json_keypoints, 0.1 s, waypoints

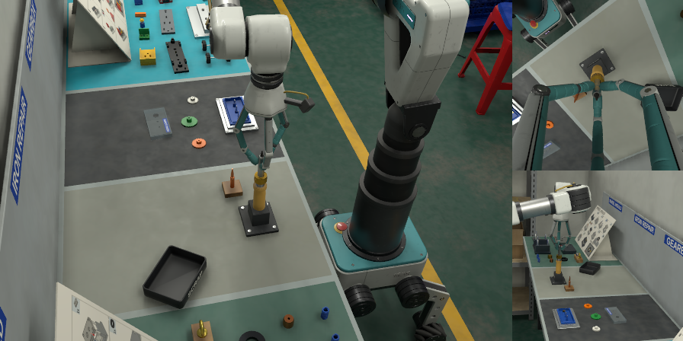R 420 177 187, 0 0 -100, 87 49 0, 10, tips 0 -12 199, 9 5 199, -10 6 199. Camera 624 996 973, -17 -70 -69, -98 20 3
{"arm": {"points": [419.5, 177.4, 307.3, 406.7, 170.1, 187.3, 432.7, 184.7, 187.3], "thumb": [0.0, -11.8, 199.2], "index": [8.5, 5.0, 199.0], "middle": [-10.4, 6.1, 199.2]}}

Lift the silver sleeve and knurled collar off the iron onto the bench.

{"arm": {"points": [419.7, 177.5, 316.5, 411.4, 172.0, 196.5, 427.9, 183.3, 196.5], "thumb": [0.0, -7.1, 197.9], "index": [1.8, 1.0, 196.2], "middle": [-3.6, 2.2, 196.5]}}
